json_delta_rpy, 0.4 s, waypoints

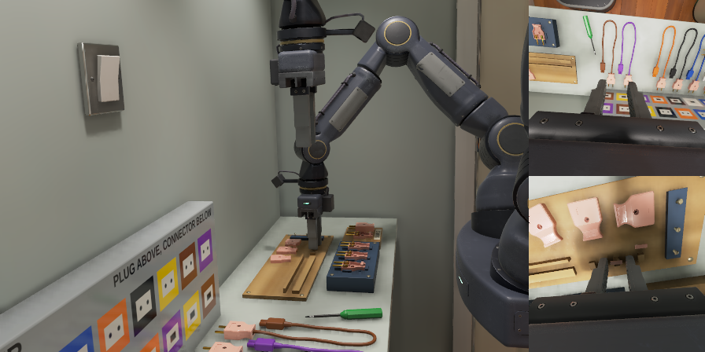R 482 -176 27, 0 0 -100, -9 -100 0, 25. L 413 269 326, -1 0 -100, 0 100 0, 30. Base. Camera 269 1054 417, 25 -95 -18, -97 -25 -5

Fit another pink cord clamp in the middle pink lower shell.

{"right": {"position": {"x": 0.1, "y": 0.8, "z": 4.9}, "grip": 0.00}}
